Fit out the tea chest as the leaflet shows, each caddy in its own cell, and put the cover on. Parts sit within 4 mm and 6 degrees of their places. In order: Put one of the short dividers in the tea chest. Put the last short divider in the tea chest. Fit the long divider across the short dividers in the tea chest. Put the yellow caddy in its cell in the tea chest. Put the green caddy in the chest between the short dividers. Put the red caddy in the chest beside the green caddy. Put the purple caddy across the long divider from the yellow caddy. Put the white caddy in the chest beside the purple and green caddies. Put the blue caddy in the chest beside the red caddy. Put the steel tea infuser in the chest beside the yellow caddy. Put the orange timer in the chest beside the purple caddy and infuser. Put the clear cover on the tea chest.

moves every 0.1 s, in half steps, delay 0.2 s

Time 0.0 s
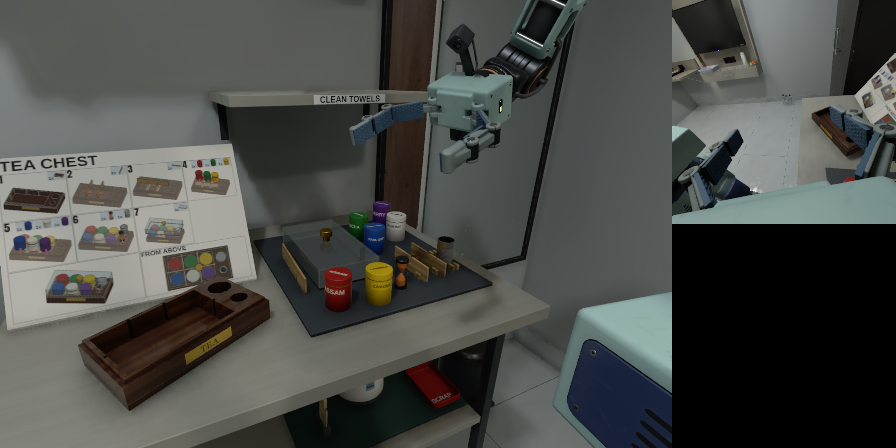C521 R518521361425533443438492578138e581429347

hold
R500502500
R499508503498502496500
R498520505498506492500e505502502
R498532510498510487500e511504504
R497544513498514483500e514506506
R496556518497518477500e515506508
R497564521497522472500e518508509
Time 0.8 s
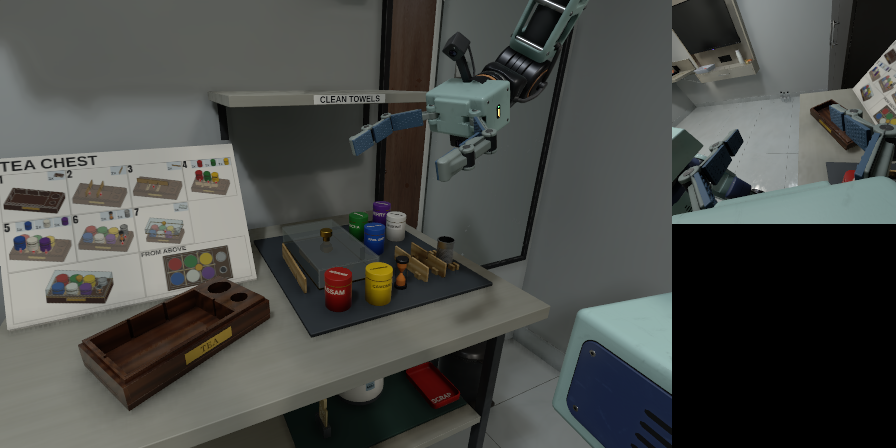C521 R518526362424538447442497581138e583430349

R500572527496526470500e523510511
R503578532497530468500e528512511
R505580538496536466500e531512509
R508578543499540467500e532512506
R514574547499542467500e534512505
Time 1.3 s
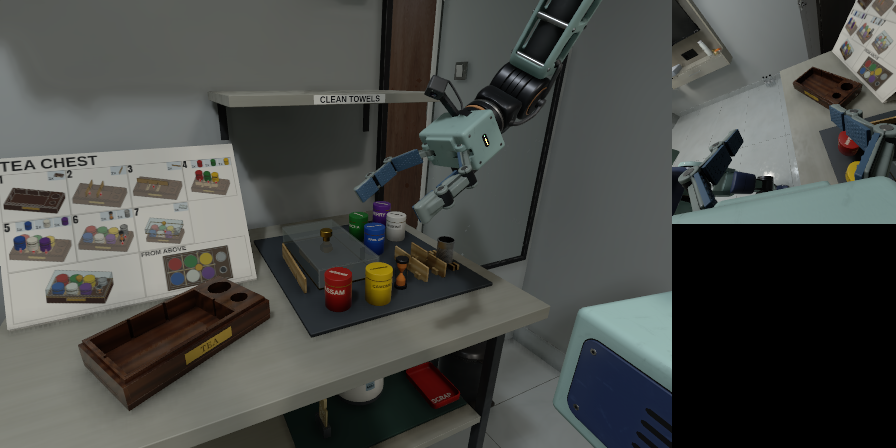C521 R517543368426554460460512591138e588432352

R519570551500546469500e537514506
R521564556501550470500e540514504
R525552559504552473500e541514502
R530542564506554477500e543514501
R534530568508556480500e543514501
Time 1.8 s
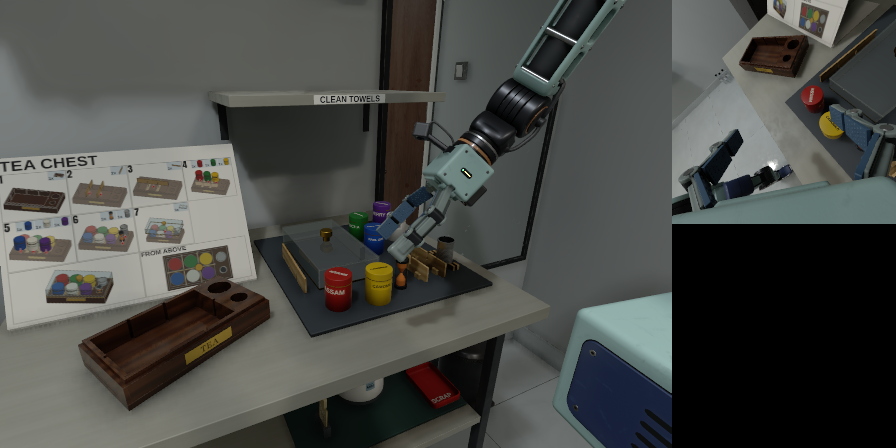C521 R521563382433574488505520598138e597437354

R538520568508556485500e542516499
R539508565510554488500e544516498
R541498560511552490500e541516497
R539486561513550496500e538514495
R541484551512546496500e535514494
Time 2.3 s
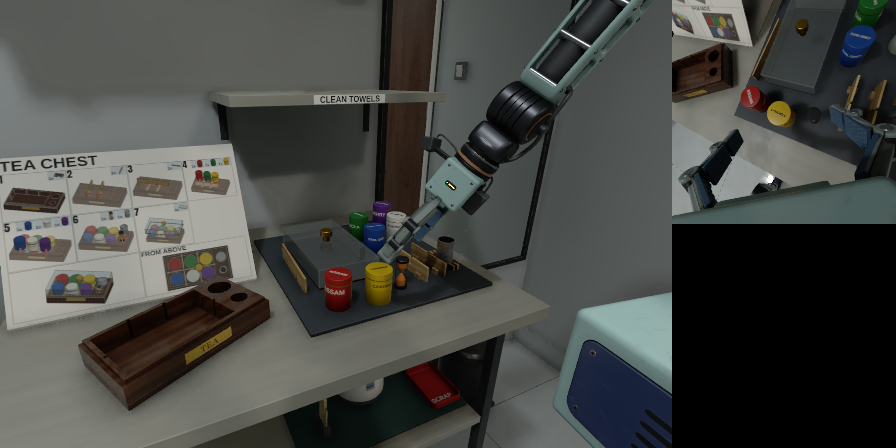C521 R531570401452583527559509580138e611442354

R540478549513542498500e533514495
R536478540512536501500e529512495
R530480534510530502500
R526482525510522502500
R520486517507516501500
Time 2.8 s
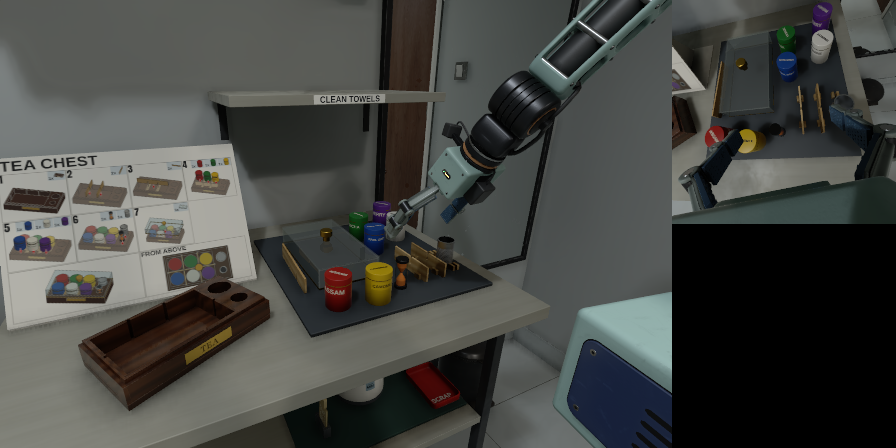C521 R542565414468580551586501552138e618445352

R512492510505510502500
hold
R501500502500502500500
hold
hold
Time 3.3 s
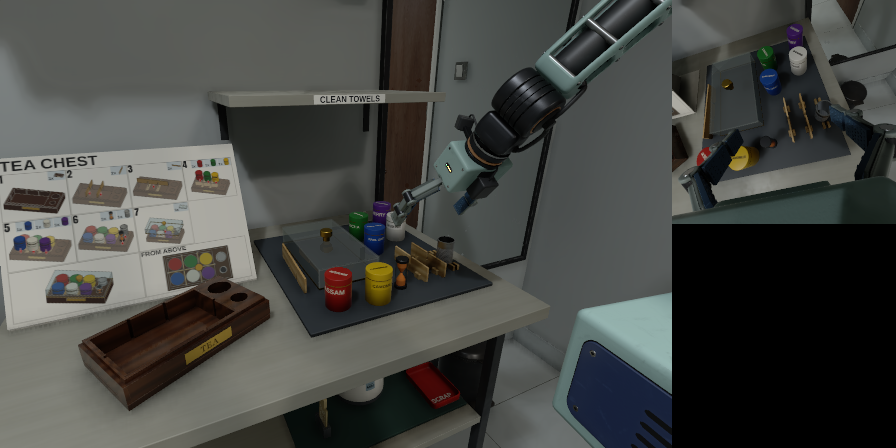C521 R546563417473577558591500542138e620446352

R496518504500498500460
R494536510500498500460
R493542513500500500460
R495536512500500500460
R497526508500500500460
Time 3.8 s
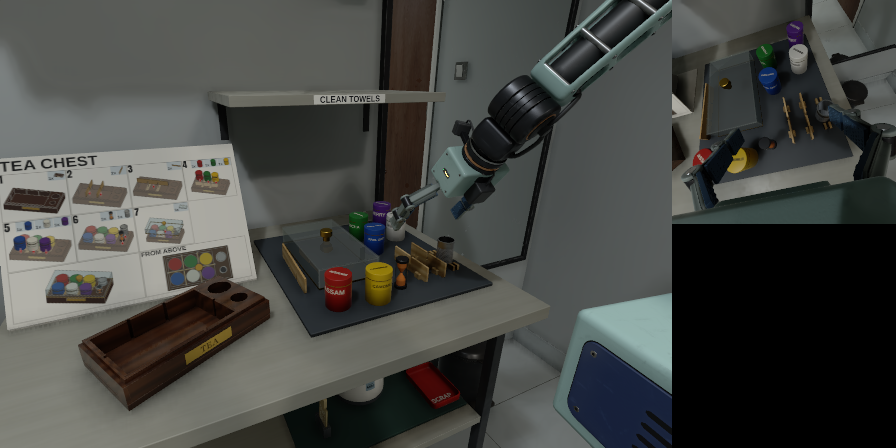C521 R545566418473577558591500542131e621450355

R497516504500500500460
R498506501500500500460
R500502500500500500460
R501500502500500500465
hold
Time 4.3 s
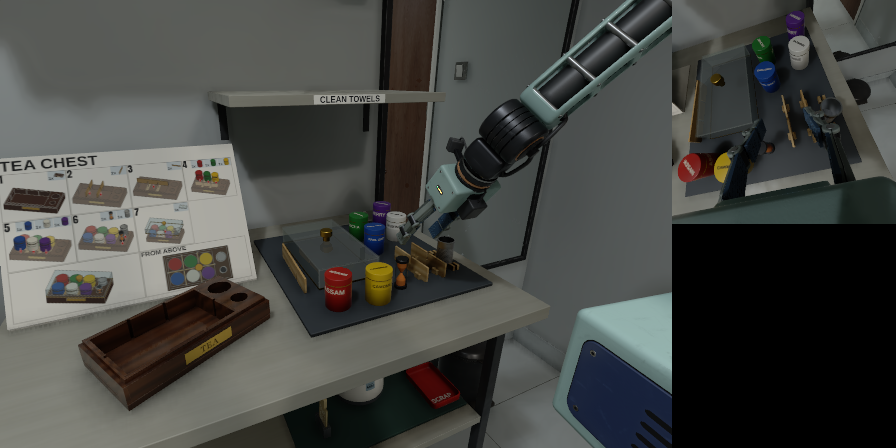C521 R544573420473577557591500542061e621456359

R500498500
hold
hold
hold
R496522506
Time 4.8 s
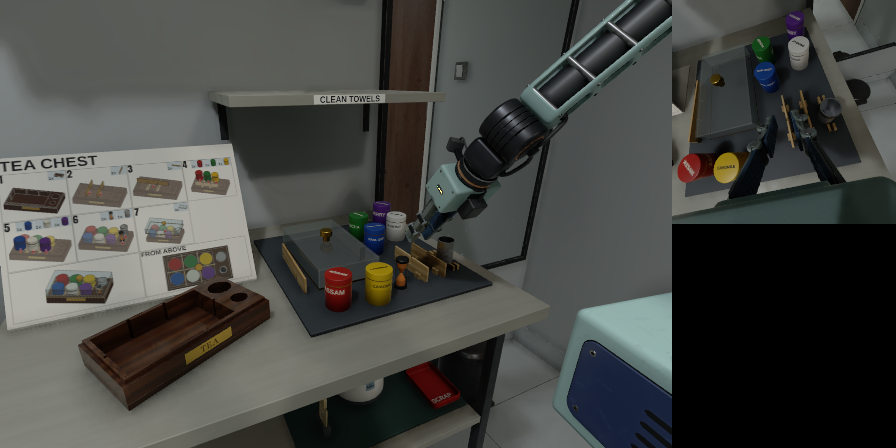C521 R544572420473577558591500542026e621456359

R495544512
R493558517
R494556519
R492550515
R495540512
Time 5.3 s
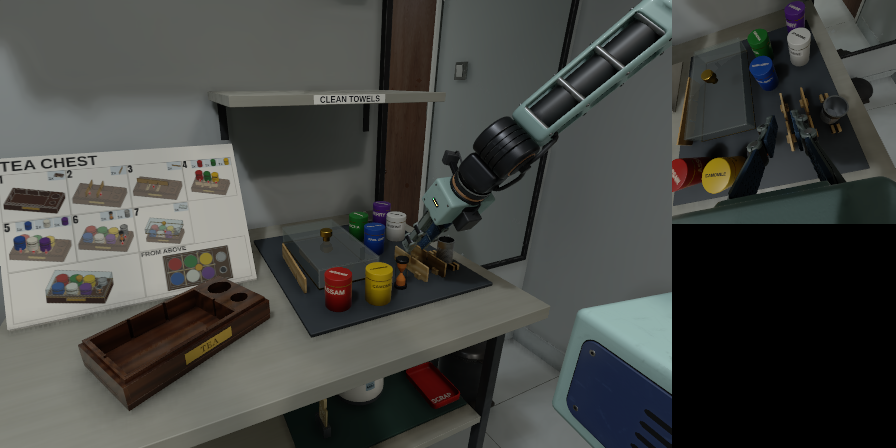C521 R543580423473577557591500542026e621464363

R496526506
R498516505
hold
hold
R500500500500500500474
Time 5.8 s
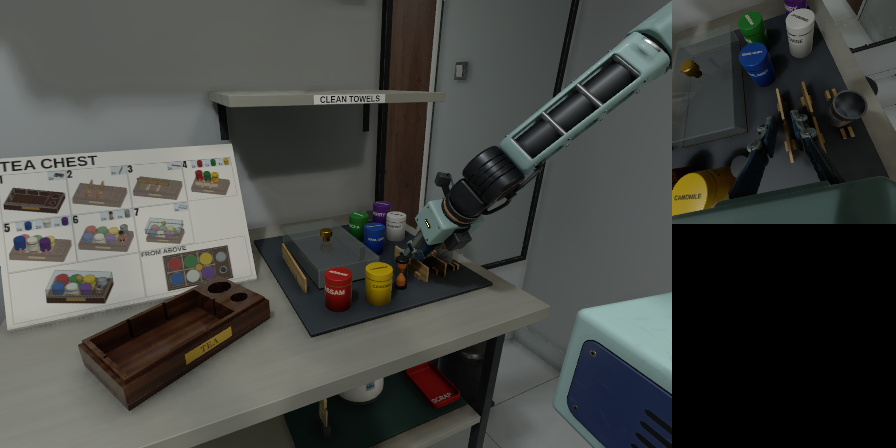C521 R542590426473577558591500542026e620474367

R500500500
hold
hold
hold
hold
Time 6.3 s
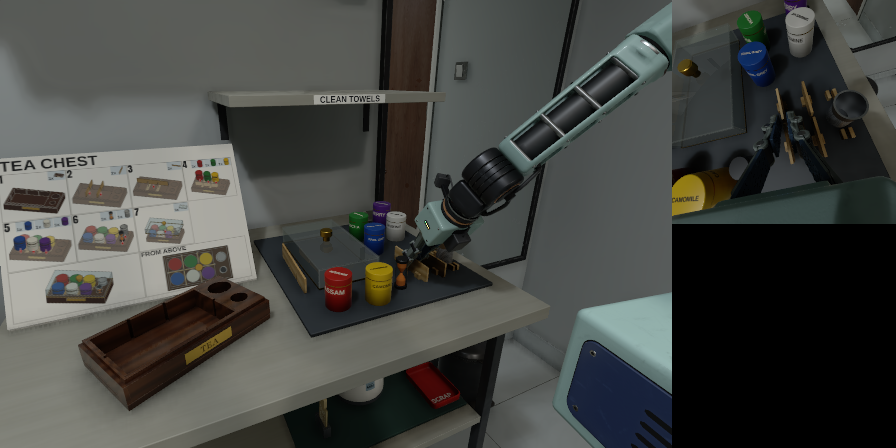C521 R542590426473577557591500542004e620474367

hold
hold
R500478500
R500456500
R502444499
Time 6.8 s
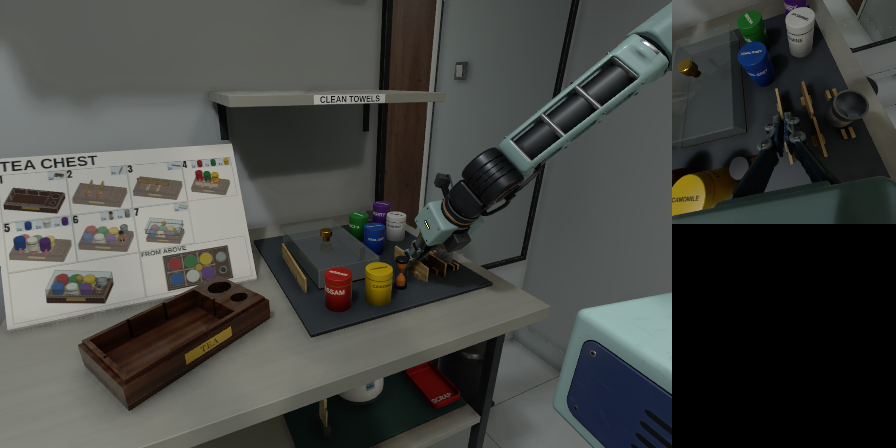C521 R542590426473577557591500542003e620474367

R499442498
R496440497
R487444493500498500500
R462458479500494500500
R436476461500492500500
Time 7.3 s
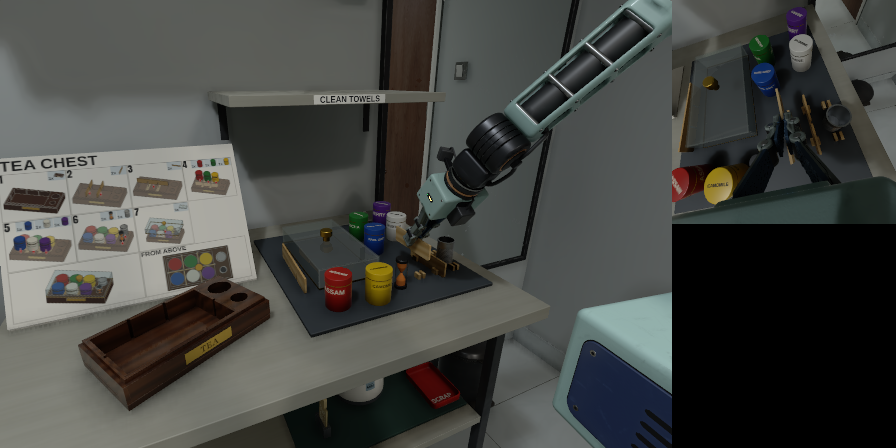C521 R541576425473577558591500542003e618460362

R417490450502490499500
R410496445500488500500
R408498441500488500500
R408500441500486500500e445514525
R405500440500486500500e441518525
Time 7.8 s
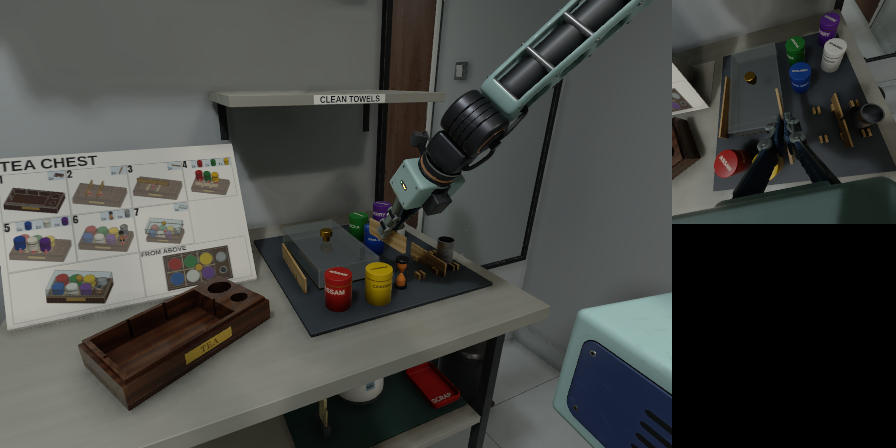C521 R524569415469577555587500549003e608455364

R406500442498486501500
R405500440498488501500
R406500442500488500500
R403500441500486500500
R403500441500486500500
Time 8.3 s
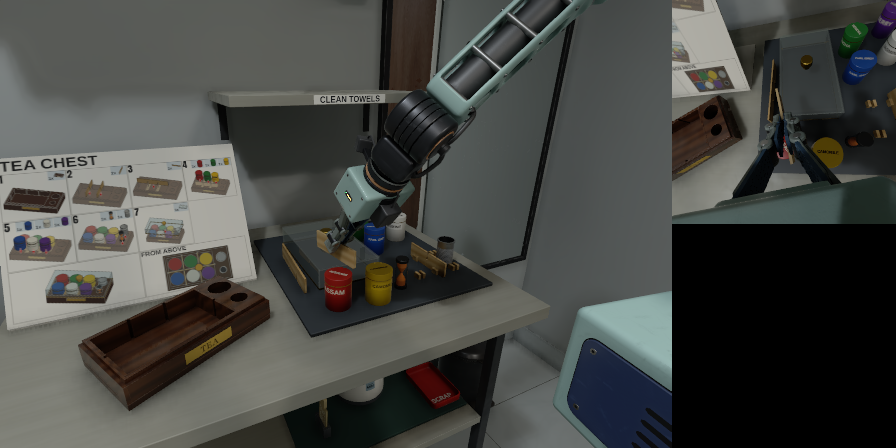C521 R498569399463577551581500559003e591458370

R405500440501488502500
R405500440501486502500e424522500
R405500440500486500500e424522496
R405500440498486501500
R405500440498488501500
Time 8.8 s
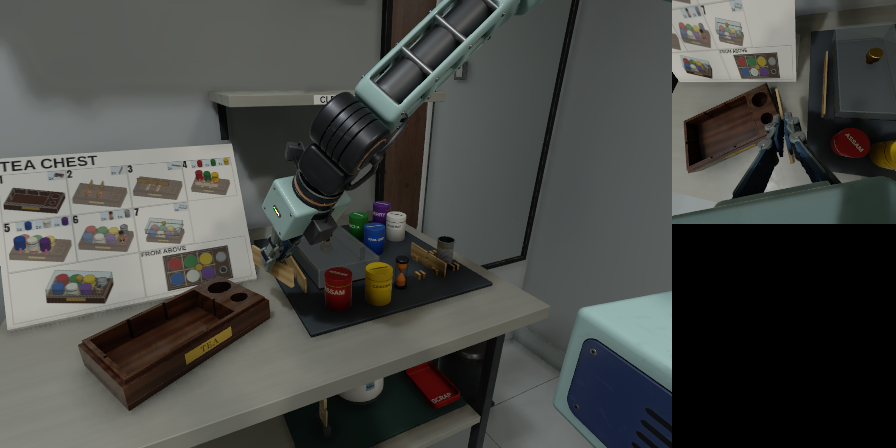C521 R472569382457577547573499569003e569462371

R408500441500488500500
R408500441501486502500
R412502445501488502500
R422506452500490500500e439528481
R437512460500490500500
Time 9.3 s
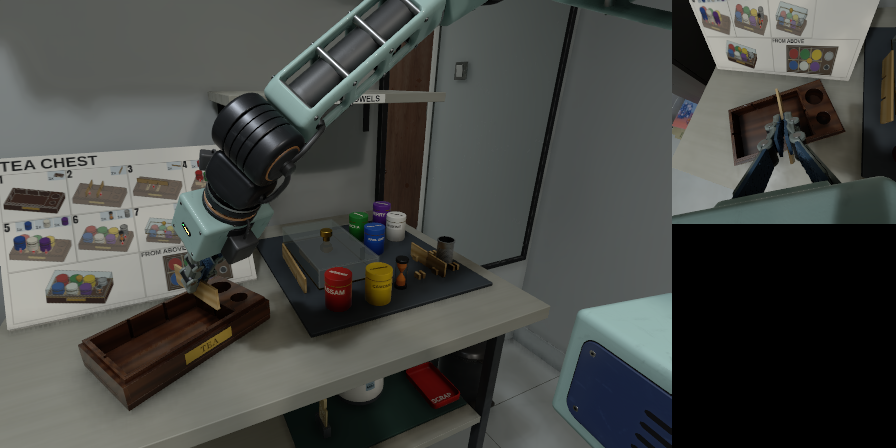C521 R446570366452577541564500577003e547467367

R463524476
R487534493
R500528500
R501518502
hold
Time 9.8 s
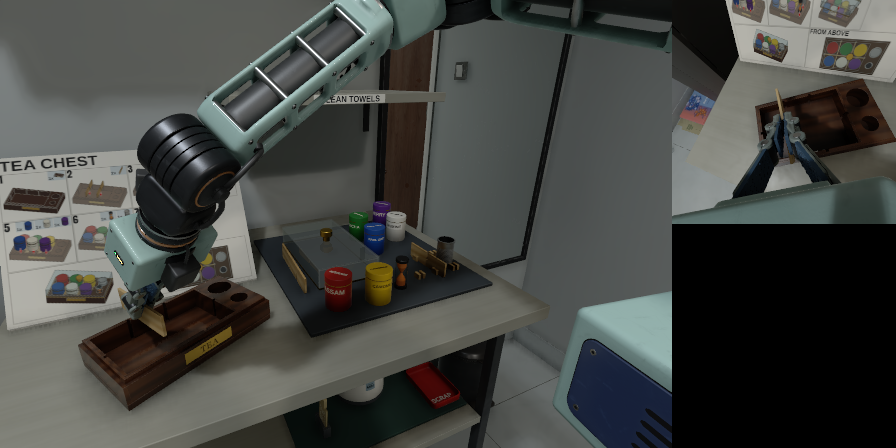C521 R433576358449577538559500581003e535475363

hold
hold
hold
hold
hold
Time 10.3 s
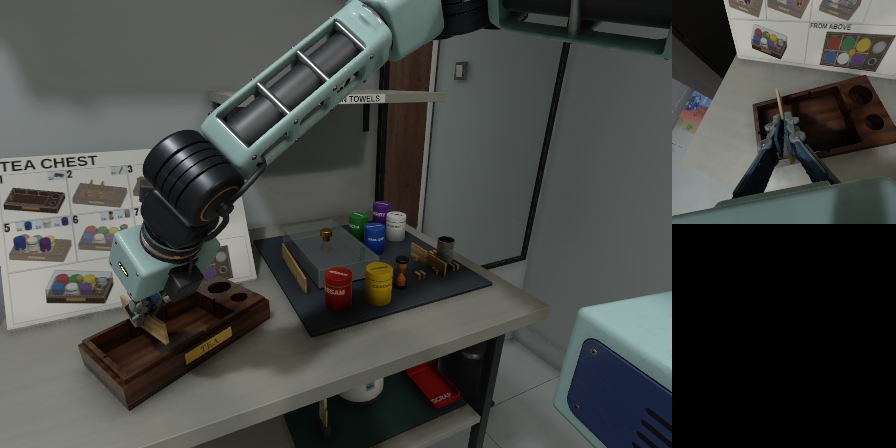C521 R433577358449577538559500581003e535476364

hold
R500504500
R499510503499500503500
R497512504
R498510505
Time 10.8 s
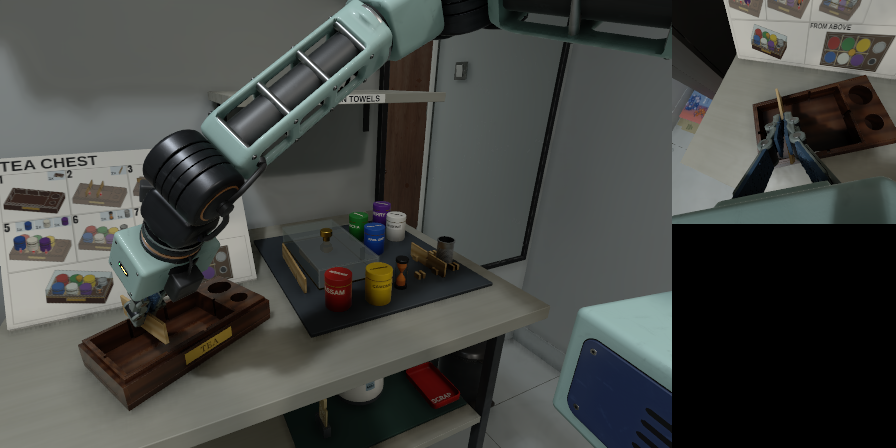C521 R433577358449577538559500581003e535476364

R499510503
R500512500
R500512500
R500510500
hold
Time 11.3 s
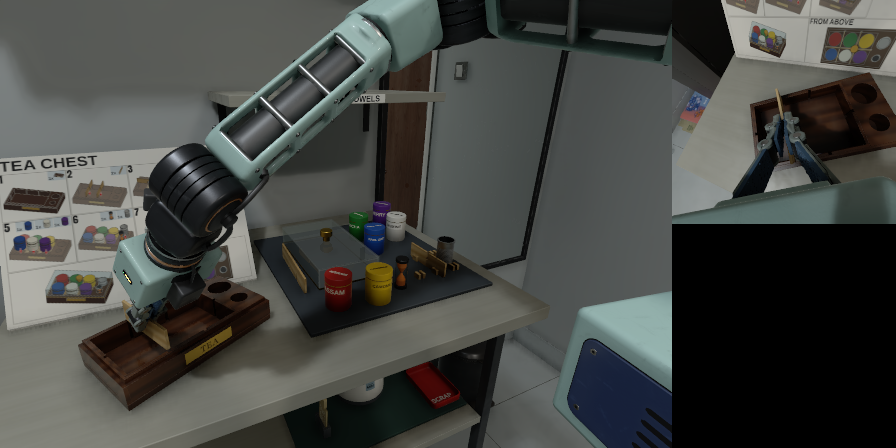C521 R432581359448577537559501581003e535479364

hold
R500500500
hold
hold
R500514500
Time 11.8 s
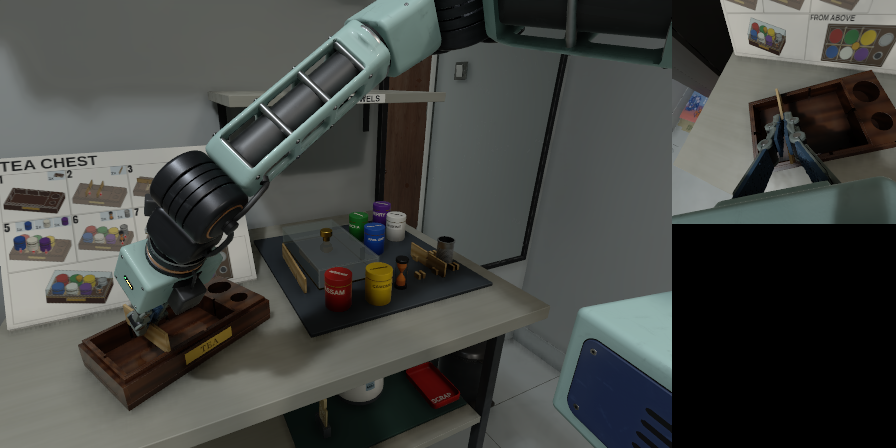C521 R432582359448577537559501581003e534480364

R500526500
R500530500
R499528498
R499520498
R500514500
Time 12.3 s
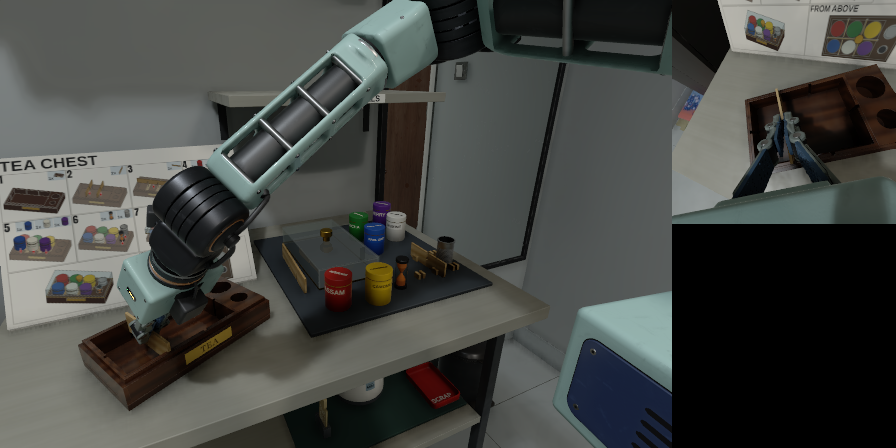C521 R432587359448577537559501581003e533484364

R500508500
hold
hold
R500504500500500500512
hold
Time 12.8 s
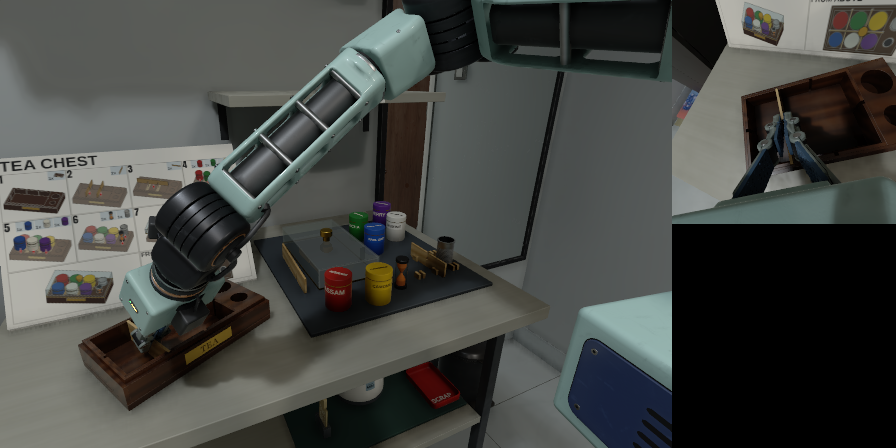C521 R432589359448577537559501581003e533485364

R500502500
hold
R504486498
R511468495
R515450490
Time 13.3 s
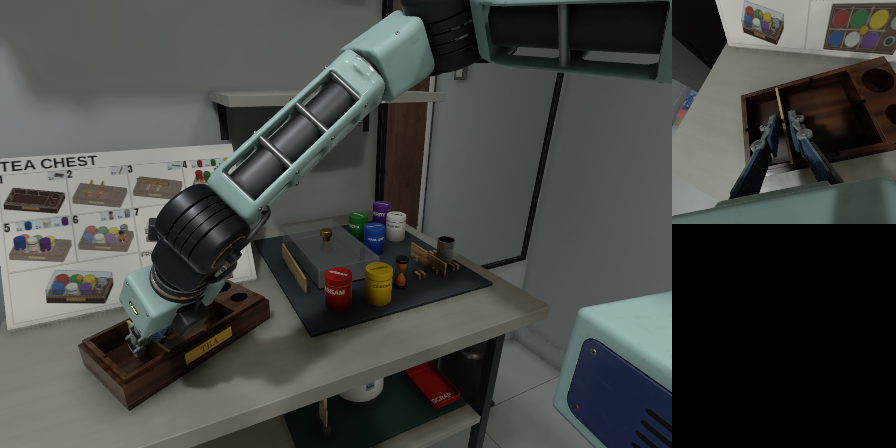C521 R432589359448577537559501581018e533485364

R517442489
R528440493500502500500
R546446506500504500500
R564458520500506500500e555460515
R578474535499508498500e566468521
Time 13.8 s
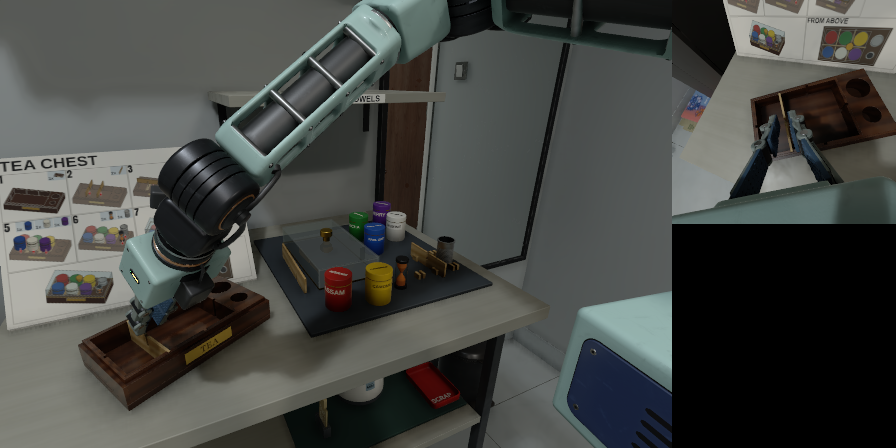C521 R437577356448577538559501580018e537475365

R584486543499510498495
R592494550500512500500
R595498551500512500500
R597500555499512498500
R593500552499512498500
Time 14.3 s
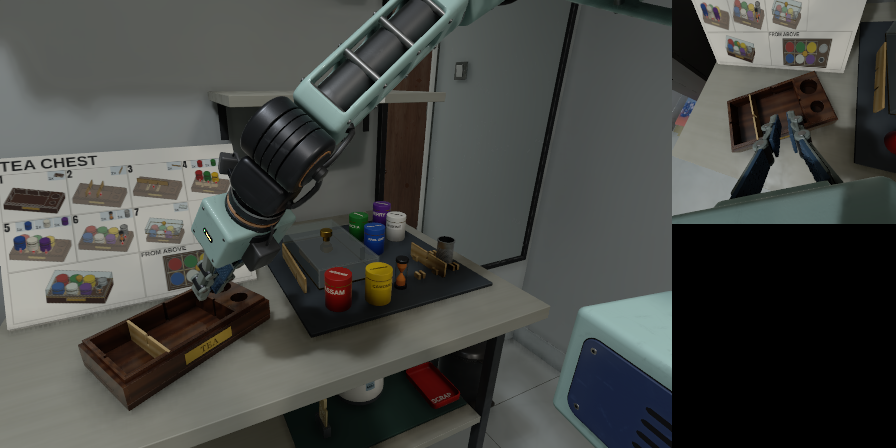C521 R458570365451577542566501576013e555466370

R596502553500512500500e583488505
R596502553500512500500e586490502
R597500555499512498500e585486496
R596500553501512497500
R596500553502514499500
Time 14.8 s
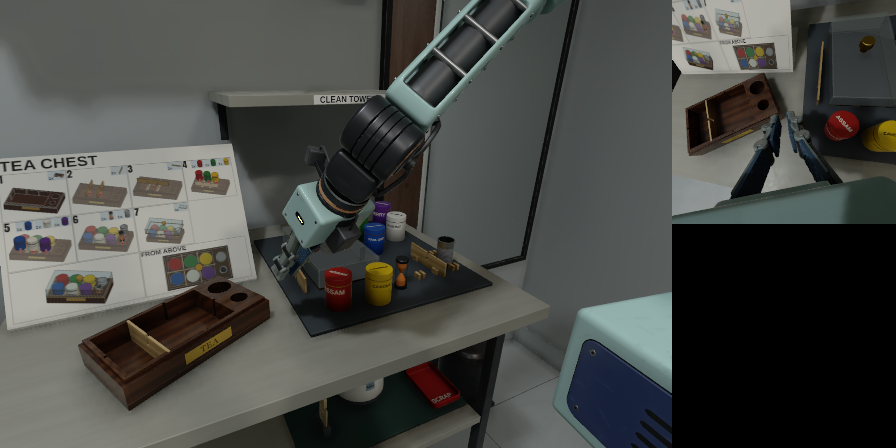C521 R484570380456577546574501568013e579461372

R594500554500514500500
R596500553499512498500
R596500553499512498500
R597500555500512500500
R594500554500512500500
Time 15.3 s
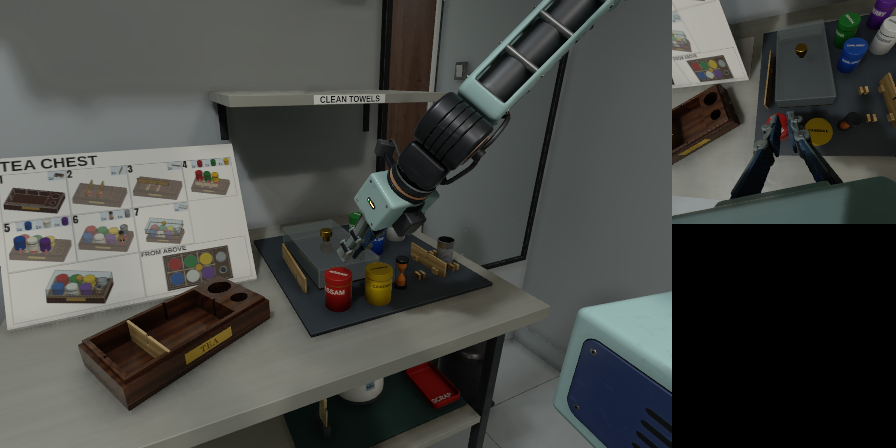C521 R510570394462577551581501559013e600456367

R597500555502512499500
R594500554502512499500
R596502553500512500500
R587504548499512498500
R580504547501510497500
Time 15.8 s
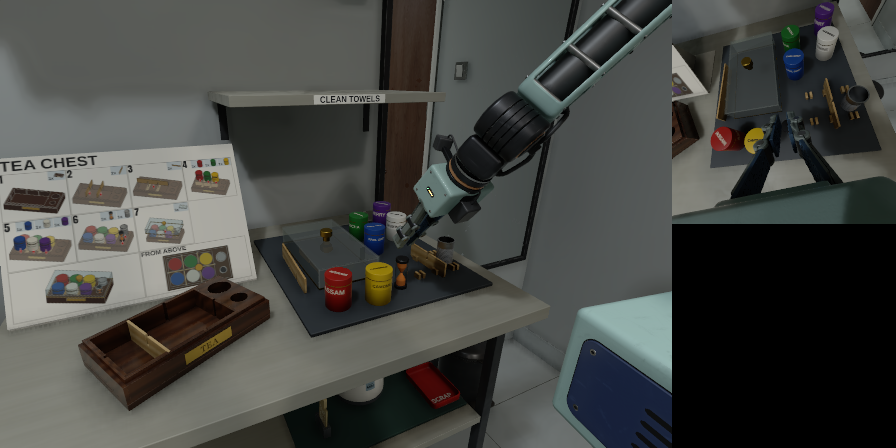C521 R539570410469577555587500549013e621452356

R563508540500508500500
R541516529500506500500
R518520518
R502516508
R499510503
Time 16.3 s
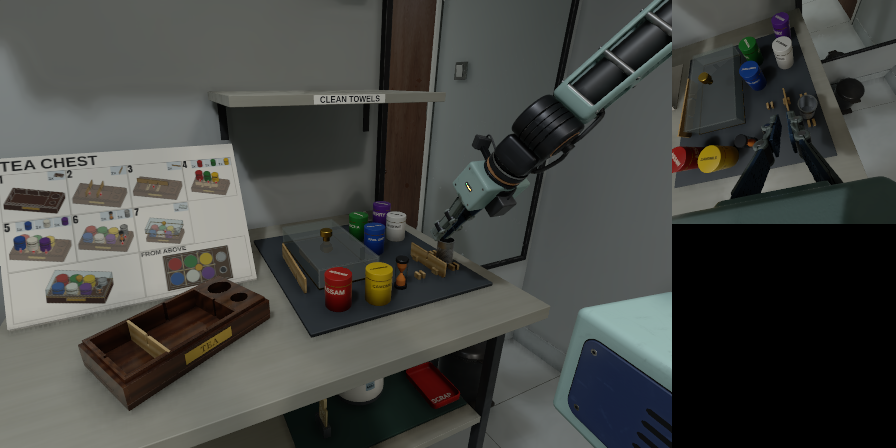C521 R556572420473577557591500542013e627453353

hold
hold
hold
hold
hold
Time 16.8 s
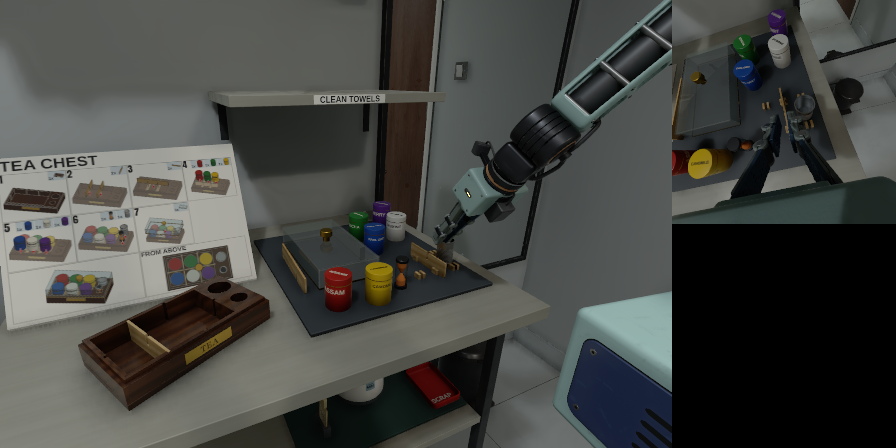C521 R556574421473578557591500542013e627455354

R498516505
R494532510
R492538511
R494534510
R496532509
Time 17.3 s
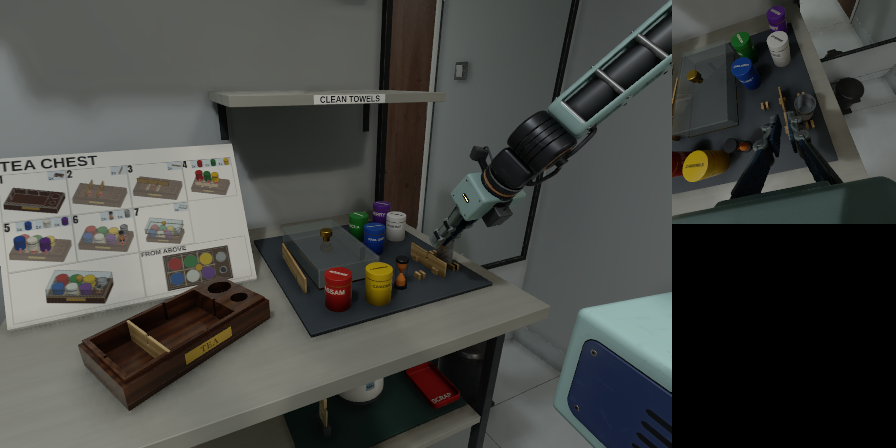C521 R555579423473578557591500542013e627461358

R497528508
R497526508
R496524506
R496516506
R497512504
